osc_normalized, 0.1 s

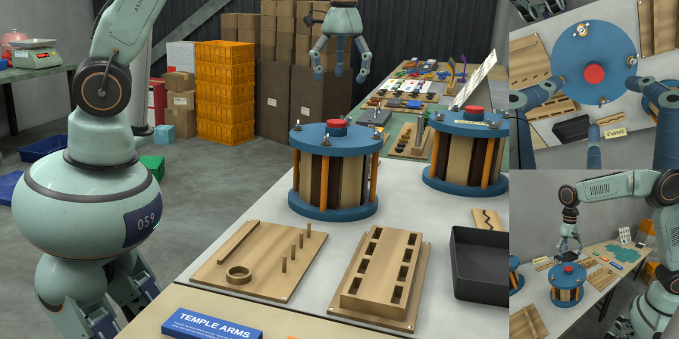R 420 280 324, -1 1 -100, 72 70 0, 89, tips 0 -53 146, 46 26 146, -46 26 147. Base. Camera 698 -905 516, -36 87 -33, 92 38 0

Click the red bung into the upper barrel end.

done
